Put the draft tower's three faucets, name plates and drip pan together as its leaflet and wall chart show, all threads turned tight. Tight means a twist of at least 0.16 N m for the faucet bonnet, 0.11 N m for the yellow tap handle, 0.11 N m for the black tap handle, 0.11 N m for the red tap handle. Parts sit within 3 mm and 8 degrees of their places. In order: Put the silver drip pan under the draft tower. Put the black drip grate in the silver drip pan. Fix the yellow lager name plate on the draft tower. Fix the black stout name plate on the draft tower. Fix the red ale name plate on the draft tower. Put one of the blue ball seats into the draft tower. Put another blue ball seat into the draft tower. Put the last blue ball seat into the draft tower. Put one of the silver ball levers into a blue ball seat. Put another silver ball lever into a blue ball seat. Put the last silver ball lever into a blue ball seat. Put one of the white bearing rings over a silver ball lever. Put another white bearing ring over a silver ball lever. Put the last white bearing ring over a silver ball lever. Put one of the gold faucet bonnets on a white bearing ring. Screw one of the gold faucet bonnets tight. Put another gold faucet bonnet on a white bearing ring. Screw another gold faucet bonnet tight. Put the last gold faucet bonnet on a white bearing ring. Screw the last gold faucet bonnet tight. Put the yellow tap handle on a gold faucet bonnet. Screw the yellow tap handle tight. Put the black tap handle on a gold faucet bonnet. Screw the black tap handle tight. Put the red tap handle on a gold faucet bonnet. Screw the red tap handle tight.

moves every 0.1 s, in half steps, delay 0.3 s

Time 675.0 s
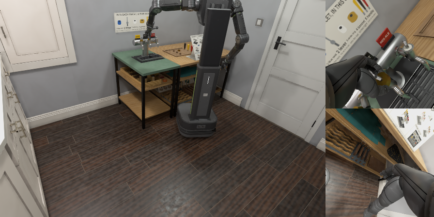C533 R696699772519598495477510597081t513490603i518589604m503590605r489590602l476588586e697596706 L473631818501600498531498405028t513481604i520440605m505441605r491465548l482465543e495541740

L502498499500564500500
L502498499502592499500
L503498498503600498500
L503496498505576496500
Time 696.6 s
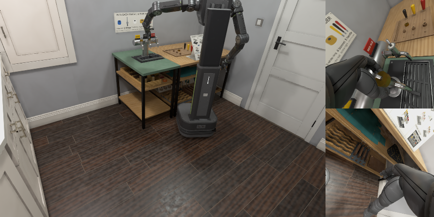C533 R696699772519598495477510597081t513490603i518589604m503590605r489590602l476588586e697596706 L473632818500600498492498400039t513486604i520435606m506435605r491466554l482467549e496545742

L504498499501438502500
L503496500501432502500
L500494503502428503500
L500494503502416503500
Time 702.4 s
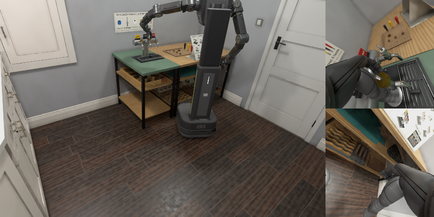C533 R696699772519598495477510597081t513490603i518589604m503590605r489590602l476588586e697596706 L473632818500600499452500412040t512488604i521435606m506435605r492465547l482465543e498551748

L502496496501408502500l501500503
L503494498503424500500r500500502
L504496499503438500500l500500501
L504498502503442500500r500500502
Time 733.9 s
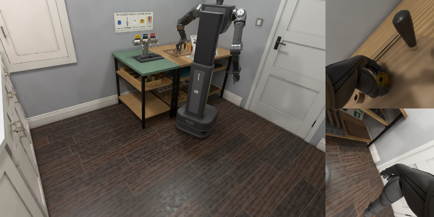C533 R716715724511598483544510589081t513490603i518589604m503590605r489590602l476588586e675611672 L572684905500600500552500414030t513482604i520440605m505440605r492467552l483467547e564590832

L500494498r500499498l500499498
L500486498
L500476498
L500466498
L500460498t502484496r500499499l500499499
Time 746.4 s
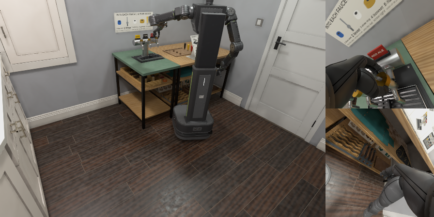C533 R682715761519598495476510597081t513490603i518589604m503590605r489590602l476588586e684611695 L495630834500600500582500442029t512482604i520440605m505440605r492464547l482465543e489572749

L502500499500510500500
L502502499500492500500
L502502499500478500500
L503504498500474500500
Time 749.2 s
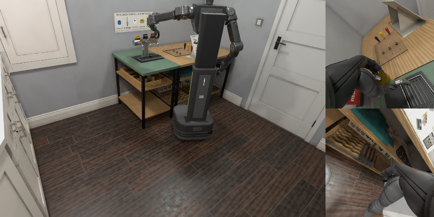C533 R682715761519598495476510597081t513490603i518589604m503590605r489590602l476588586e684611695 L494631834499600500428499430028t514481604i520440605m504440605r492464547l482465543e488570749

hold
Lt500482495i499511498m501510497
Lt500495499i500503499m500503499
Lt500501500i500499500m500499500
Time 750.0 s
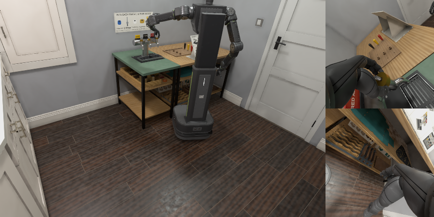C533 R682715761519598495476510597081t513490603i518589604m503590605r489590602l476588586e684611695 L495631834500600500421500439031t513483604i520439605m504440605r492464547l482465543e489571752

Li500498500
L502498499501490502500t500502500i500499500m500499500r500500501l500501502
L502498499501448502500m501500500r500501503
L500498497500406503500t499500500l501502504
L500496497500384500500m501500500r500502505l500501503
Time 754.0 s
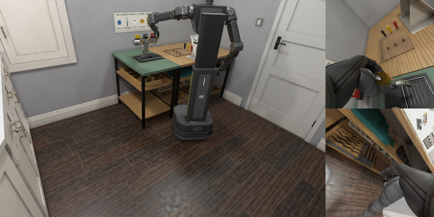C533 R682715761519598495476510597081t513490603i518589604m503590605r490590602l476588586e684611695 L494631834498600499440498420028t514481604i520440605m504441605r492465548l482466543e487569746

hold
Lt500475492m501512496r500499499
Lt500485496i499509498m501508498
Lt500497500i500502500m500501500r500501500
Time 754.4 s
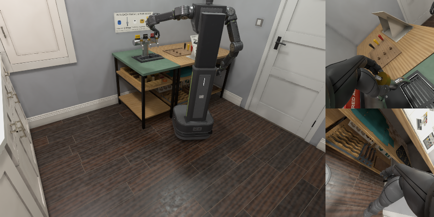C533 R682715761519598495476510597081t513490603i518589604m503590605r489590602l476588586e684611696 L494631834501600501421501439028t514481604i519440605m504441605r491465547l482465543e489571752

Lt501501500i500499500m499500500r500501500
Lt501501500i500498500m499499500
Lt501501500i500498500m500498500
Lt501502500i500498500m500498500
L503498498t500503500i500497500m500497500
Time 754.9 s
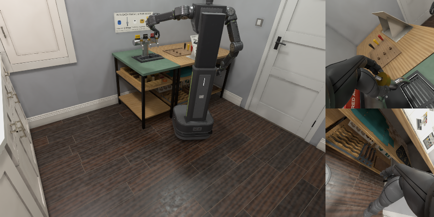C533 R682715761519598495476510597081t513490603i518589604m503590605r489590602l476588586e684611696 L494631834501600500420501439033t514483604i520438605m504439606r491465547l482465543e489571752

Li500498500
Li500499500r500500502l500500501
Lt499501500m501499500r500501503l500502504
L502498499498482501500t499500500r500502504l500501503
L499498498500440503500t499500500r500501505l501501504
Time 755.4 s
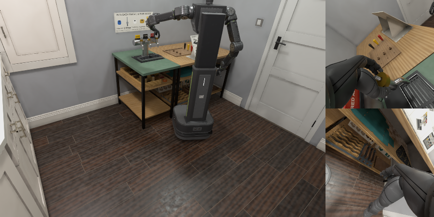C533 R682715761519598495476510597081t513490603i518589604m503590605r489590602l476588586e684611696 L495631834501600500420501439038t514486604i520435605m504436606r491465547l482465543e489571752

L499498498500400503500l501501503
L502498496501382502500r500499503
L506496495503382498500r500500502
L509496498503384498500i500501500l500500501
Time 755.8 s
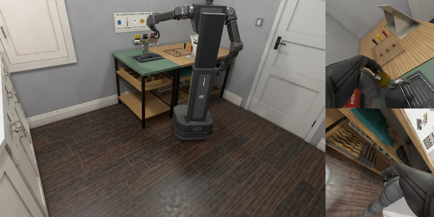C533 R682715761519598495476510597081t513490603i518589604m503590605r489590602l476588586e684611696 L494632834498600498440498420039t513486604i520435605m505435606r491466553l482467548e487569746

L507496500504386499500
L504496502504380499500
L502494503504370502500
L500494503504382502500
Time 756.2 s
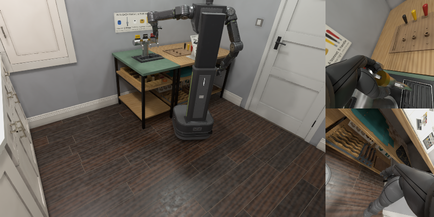C533 R682715761519598495476510597081t513490603i518589604m503590605r489590602l476588586e684611696 L494632833500600498496498400039t513486604i520435605m505435606r492466555l482467549e485565741

L501494502505420504500
L500496500
hold
hold
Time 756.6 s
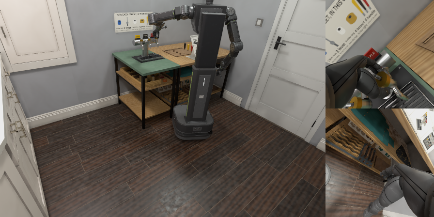C533 R682715761519598495476510597081t513490603i518589604m503590605r490590602l476588586e684611696 L494631834501600500561499420039t513486604i520435605m505435606r492466555l482467550e486569744

hold
hold
hold
Lt499495500i500505500m500506500
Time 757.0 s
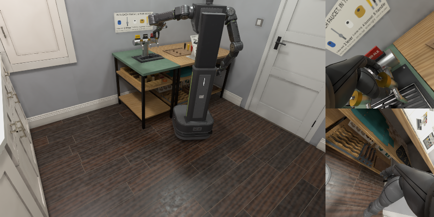C533 R682715761519598495476510597081t513490603i518589604m503590605r489590602l476588586e684611696 L494631834500600501568501427039t513486604i520435605m505435606r492466555l482467550e487570746

hold
Lt500495500i500505500m500506500
Lt500501500i500501500m500506500
Lt501492498i500505499m500504498
Lt501481495i499510497m500508496r500500498l500500498
Lt502471491i498514496m500512494l501500498
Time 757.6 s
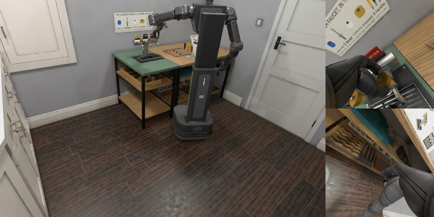C533 R682715761519598495476510597081t513490603i518589604m503590605r489590602l476588586e684611696 L494631834500600501568501427032t513484605i520439606m505441606r492466555l482467550e487570746

Lt502473492r500500497
Lm500512496l501499498
Lr500500498
L502498499500522500500r500500498l500500498
L503498498499564498500
L503498498497602500500t503473491r500500498l500500498
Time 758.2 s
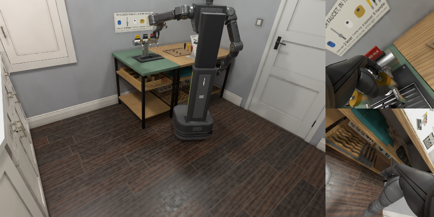C533 R682715761519598495476510597081t513490603i518589604m503590605r489590602l476588586e684611696 L494631834500600501568501427028t512482604i520441605m505442605r492466552l483467547e487570746

L502498496500620500500
L502498496502622499500m500513495r500499498l500499498
L502498496503618500500
L502498499503614500500t502476492i499515496r500499498
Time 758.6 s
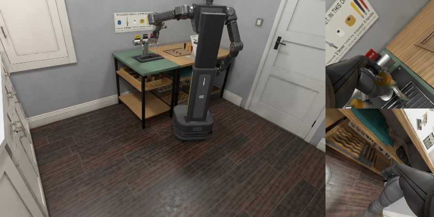C533 R682715761519598495476510597081t513490603i518589604m503590605r489590602l476588586e684611696 L495632834500600499544499410028t513482604i520440605m505441605r492467550l482467545e486568742

L502498499502618499500
L502498499502628499500
L503498498502614496500e531526567
L505496496504574495500
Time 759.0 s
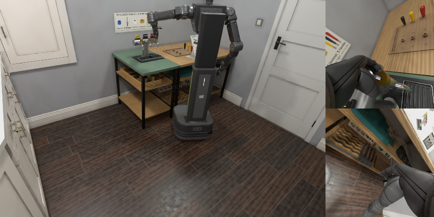C533 R682715761519598495476510597081t513490603i518589604m503590605r489590602l476588586e684611696 L494632834499600499477498403028t513481604i520439605m505441605r492466548l482466543e485566741

L505496496
hold
hold
hold
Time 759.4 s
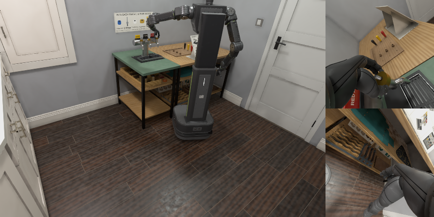C533 R682715761519598495476510597081t513490603i518589604m503590605r489590602l476588586e684611695 L494632834500600500424500436028t513481604i521440605m505441605r492465548l482466543e489570751

Lt501481495i498511498m500511497r500499500l500499500
Lt500493499i499504499m500504499
Lt500501500i500499500m500499500r500501500l500501500
Li500499500m500499500r500501500l500501500
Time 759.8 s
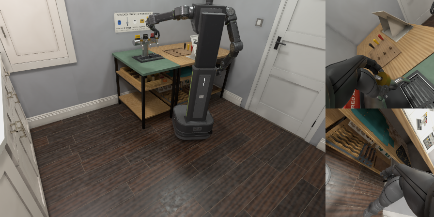C533 R682715761519598495476510597081t513490603i518589604m503590605r489590602l476588586e684611695 L494631834500600500421501439029t513482604i520440605m505440605r492465548l482465543e489570752

Lt501501500i500498500m500498500
Lt501502500i500498500m500498500
Lt501503500i500497500m500497500
Li500498500
L502498499500494500500t500502500i500499500r500500501l500500501
L502500499498454501500
L499500498500410503500t499500500r500500505l501501504
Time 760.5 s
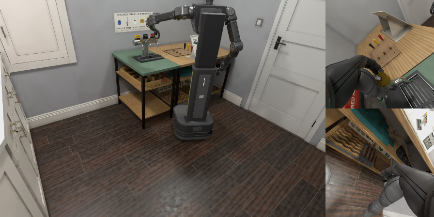C533 R682715761519598495476510597081t513490603i518589604m503590605r489590602l476588586e684611695 L495631834500600500421500439037t513485604i520436605m505436606r492466548l482466543e489570752

L500498497500386503500
L504494495503382500500r500500503
L508494497503384498500r500500502l500500501
L507496500504384499500l500500501
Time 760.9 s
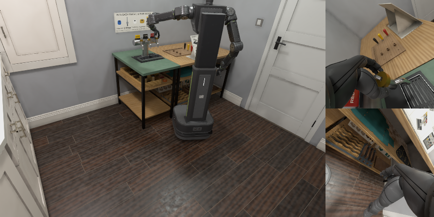C533 R682715761519598495476510597081t513490603i518589604m503590605r489590602l476588586e684611695 L494632834499600498436498423038t513486604i520435605m505435606r492466550l482466545e487569747

L507496502504382499500r500500502l500500501
L502496503506372501500l500500501
L500494503506374501500l500500501
L500494503505408504500r500500501l500500501
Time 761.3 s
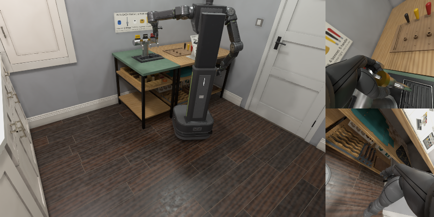C533 R682715761519598495476510597081t513490603i518589604m503590605r489590602l476588586e684611695 L495632833500600497499497400039t513486604i520435605m505435606r492466553l482467548e484565741

Ll500500501
L502498499
hold
hold
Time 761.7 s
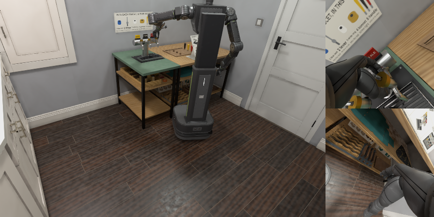C533 R682715761519598495476510597081t513490603i518589604m503590605r489590602l476588586e684611695 L495631834501600500562500422038t512486604i520435605m505435606r492466555l482467549e486569745

hold
hold
Lt500497500i500503500m500504500
Lt500495500i500505500m500506500
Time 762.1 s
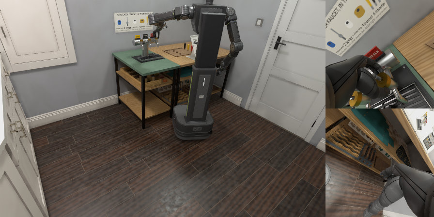C533 R682715761519598495476510597081t513490603i518589604m503590605r489590602l476588586e684611695 L494631834500600500568501427038t512486604i520435605m505435606r492466555l482467549e487570746

Li500505500m500506500
Lt500501500i500505500m500506500
Lt500499500i499501500m500502499
Lt501487498i499505499m500506498r500500499
Lt502476494i499509498m500510496r500500497l501500498
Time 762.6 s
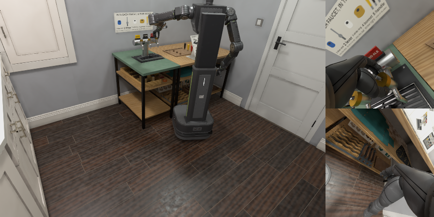C533 R682715761519598495476510597081t513490603i518589604m503590605r489590602l476588586e684611695 L494631834500600500568501427032t512484605i520439605m505440606r492466555l482467549e487570746

Lt503472491i499513497m500513495
hold
Lt503473491i498514496m499515494r500500498l500500498
L502498499500510500500r500500498
L502498499499550498500r500500498l500500498
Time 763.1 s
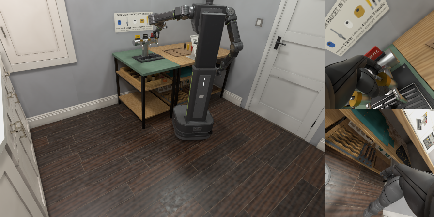C533 R682715761519598495476510597081t513490603i518589604m503590605r489590602l476588586e684611695 L495631834500600500568500427029t512482604i521440605m505441606r492466553l482467548e487570746

L503500498499592498500r500500498l500499498
L502500496500618500500
L502498496500622500500r500500498l500499498
L500498497502618499500
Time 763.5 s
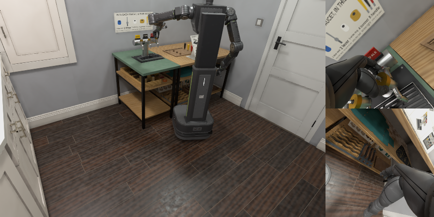C533 R682715761519598495476510597081t513490603i518589604m503590605r489590602l476588586e684611695 L495632834500600499556499417028t513482604i520441605m504441605r492466551l482467546e487569745

L500498497502616499500
L500498497503616500500t501475492i498515496r499499499l500499499
L502498499503626498500
L503498498503622498500
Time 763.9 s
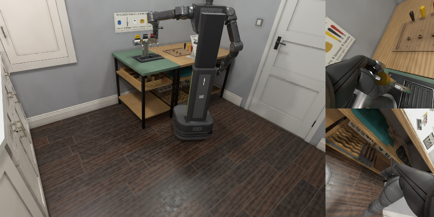C533 R682715761519598495476510597081t513490603i518589604m503590605r489590602l476588586e684611695 L494632834500600498490498401028t513481604i521440605m504441605r492466548l482466544e484565741

L503496498504586495500
L503498498502546496500r500499499
hold
hold
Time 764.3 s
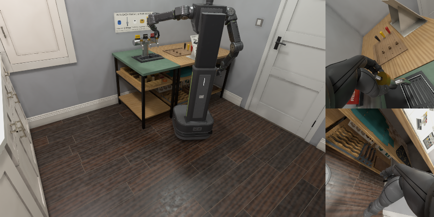C533 R682715761519598495476510597081t513490603i518589604m503590605r489590602l476588586e684611695 L494632834499600500429499430028t514481604i521440605m504441605r491465548l482465543e487569748

hold
Lt500476493i498513497m500513496r500499500
Lt500489498i499506499m501506499
Lt501500500i500499500m500499500r500501500
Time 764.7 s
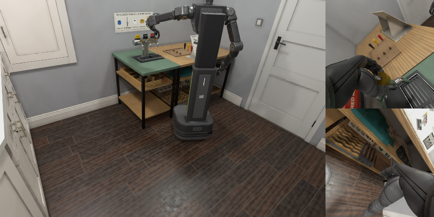C533 R682715761519598495476510597081t513490603i518589604m503590605r489590602l476588586e684611695 L494632834500600500420500439028t513481604i520440605m504441605r491465547l482465543e490571752

Lt500501500r500501500
Lt500501500i500498500m500499500
L503498498t500502500i500498500m500498500
Lt500504500i500497500m500497500
Li500497500m500496500
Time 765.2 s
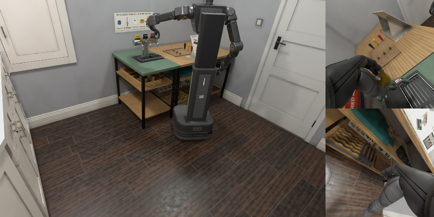C533 R682715761519598495476510597081t513490603i518589604m503590605r489590602l476588586e684611695 L494632834500600500420500439032t513483605i520438605m504439606r492465547l482465543e490571752

Li500499500m500498500r500500501l500501502
Lr500501503l500501503
L502498499500498500500t500499500m501500500r500501506l500502505
L500498497501466502500e484482472
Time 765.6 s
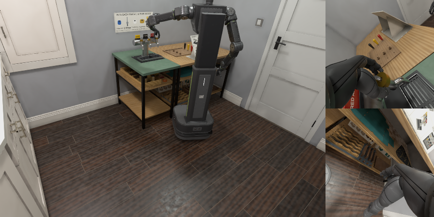C533 R682715761519598495476510597081t513490603i518589604m503590605r489590602l476588586e684611695 L495632834500600500420500439039t513487605i520435605m504435606r492465547l482465543e490571752

L499498498500422503500r500501503l500500502
L499498496500390503500r500500502l501500501
L504498495502382499500r500500502l501500501
L508496497503384498500
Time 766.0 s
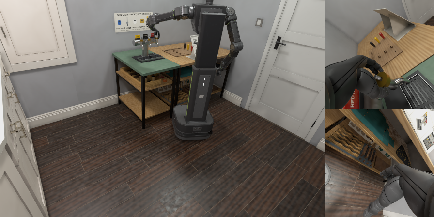C533 R682715761519598495476510597081t513490603i518589604m503590605r489590602l476588586e684611695 L494632834499600500427499432038t513486605i520435605m505435606r492466553l482467548e489571751

L509496498504386499500i499501500l500500501
L507496502504386499500r500500501l500500501
L502496503506380501500
L501496502506370501500
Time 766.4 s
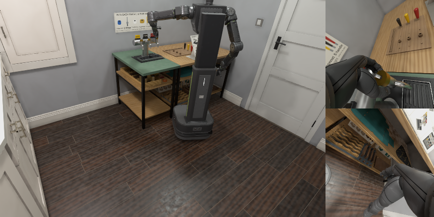C533 R682715761519598495476510597081t513490603i518589604m503590605r489590602l476588586e684611695 L494632833499600498486498401038t513486605i521435606m505435606r492466555l482467549e485565742

L501494502504394502500
L500494500502434503500
hold
hold
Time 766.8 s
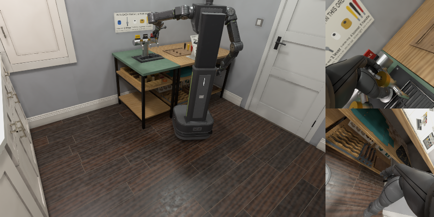C533 R682715761519598495476510597081t513490603i518589604m503590605r489590602l476588586e684611695 L495632833501600499553499415038t513486605i520435606m505435606r492466555l482467550e485567743

hold
L502498499500500500500
Lt500496500i500504500m500505500
Lt500495500i500505500m500506500
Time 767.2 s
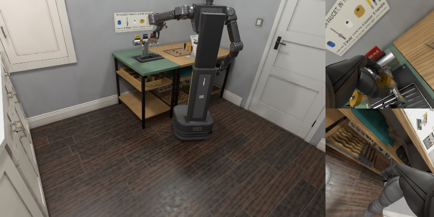C533 R682715761519598495476510597081t513490603i518589604m503590605r489590602l476588586e684611695 L494631834500600500568500427038t513486605i520436606m505435606r492466555l482467550e487569746

Li500506500m500506500
Lt500501500i500506500m500506500
Lt500493499i500504499m500504498
Lt501482496i499508498m500508497r500500498l500500498
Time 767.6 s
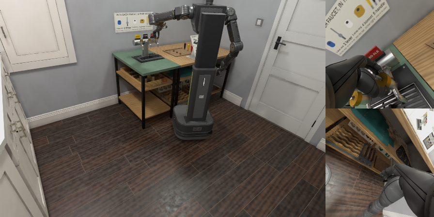C533 R682715761519598495476510597081t513490603i518589604m503590605r489590602l476588586e684611695 L494631834500600500568500427032t513484605i520439606m505439606r492466555l482467550e487569746

Lt502472491i499512496m500511495
Lt503472491i499513496m500512495r500500497l501500498
L503498498t503472491i498514496m499514495l501499498
Lr500500498
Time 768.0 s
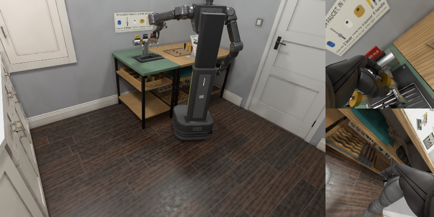C533 R682715761519598495476510597081t513490603i518589604m503590605r489590602l476588586e684611695 L494631834500600500568500427030t512483605i520441605m505441605r492466554l482467549e487570746

L503498498500514500500r500500498l500500498
L503498498500556500500m500513495r500500498l500500498
L503500498500596500500
L503500498500618500500i499515496r500500498l500500498
L502500496500622500500
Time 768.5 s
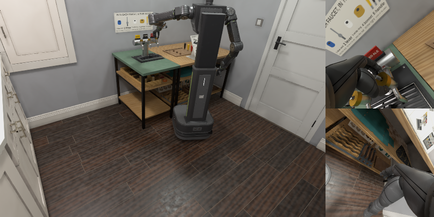C533 R682715761519598495476510597081t513490603i518589604m503590605r489590602l476588586e684611695 L494632834500600500567500426028t513482604i520441605m504442605r492466551l482466546e487569746

L502498496502620499500
L502498496502616499500r500499499l500499499
L502498499502618499500
L503498498503626498500
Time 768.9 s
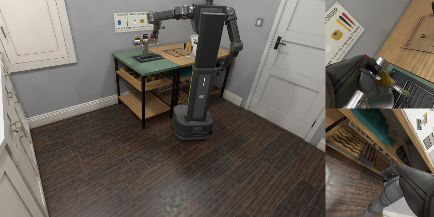C533 R682715761519598495476510597081t513490603i518589604m503590605r489590602l476588586e684611695 L494632834500600498505498400028t512481604i520440605m504441605r492466549l482466544e484565741

L505498496505618496500
L505498496505582496500r499499499
hold
L504498495500514500500
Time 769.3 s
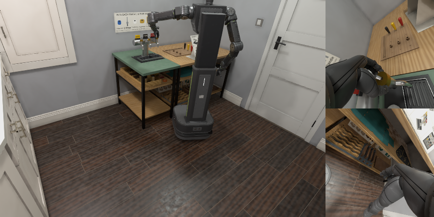C533 R682715761519598495476510597081t513490603i518589604m503590605r489590602l476588586e684611695 L494632834499600498447498415028t513481604i520440605m504441605r492466548l482465543e486567745

hold
hold
Lt504478493i498514496m500512495r500499499
Lt501490498i499506499m500505499
